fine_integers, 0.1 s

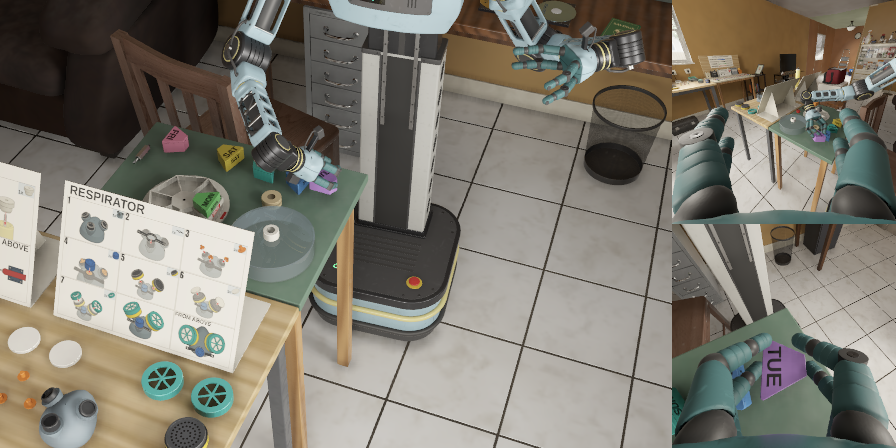R 362 -73 79, -61 39 -69, 54 84 1, 19, tips 19 -20 129, 19 16 128, -19 30 131, -19 -31 131. L 290 351 390, 58 -81 -7, -81 -58 -2, 112, tips 19 66 131, 19 -66 131, -19 -66 131, -19 66 131. Base. Camera 1819 370 1451, -67 -20 -71, -28 96 0
36187,-7301,7889,-6525,-22550,-2881,1927,1857,-1991,12887,1857,1556,12760,-1857,3043,13095,-1857,-3064,13101,29007,35131,39021,17112,-9027,16139,11170,1855,6612,13103,1857,-6616,13100,-1857,-6616,13100,-1857,6615,13100,0,0,0

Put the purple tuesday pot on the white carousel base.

38359,-10426,11052,-11191,-20935,-4931,1818,1857,-1960,12877,1857,1451,12755,-1857,1440,12734,-1857,-1453,12740,28987,35091,39038,17119,-9043,16148,11170,1855,6612,13103,1857,-6616,13100,-1857,-6616,13100,-1857,6616,13100,-4,-11,3
